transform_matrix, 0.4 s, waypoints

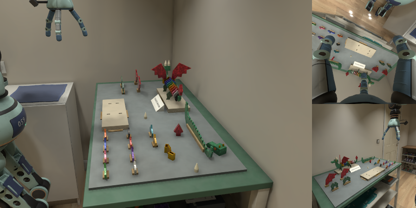R 341 -50 386, 0 0 -100, 0 100 0, 142, tips 0 -82 147, 71 41 147, -71 41 147. Base. Camera 582 -1059 514, 10 91 -39, 99 -11 1
matrix: -1.000 0.000 0.003 0.341 0.000 1.000 -0.003 -0.050 -0.003 -0.003 -1.000 0.386; gripper: 0.142; thumb: 0.000 -0.082 0.147; index: 0.071 0.041 0.147; middle: -0.071 0.041 0.147
base: 0.000 0.000 0.000

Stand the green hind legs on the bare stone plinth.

matrix: -1.000 0.000 0.002 0.342 0.000 1.000 -0.003 -0.050 -0.002 -0.003 -1.000 0.386
base: 0.023 -0.004 0.000
